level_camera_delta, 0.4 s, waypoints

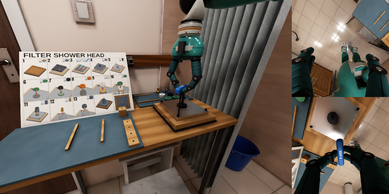R 118 100 333, -1 100 -1, 75 0 -66, 10, tips 0 -14 145, 12 14 146, -12 14 146. L -298 -137 -91, 0 100 0, 62 0 78, 126, tips 0 75 145, 12 -74 147, -12 -74 147. Base. Head -52 22. Camera 252, 0 37 93, 100 0 0

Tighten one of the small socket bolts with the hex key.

R501500504498604500490t500518492i500483493m500485494 L500500501500500500500 B500500500
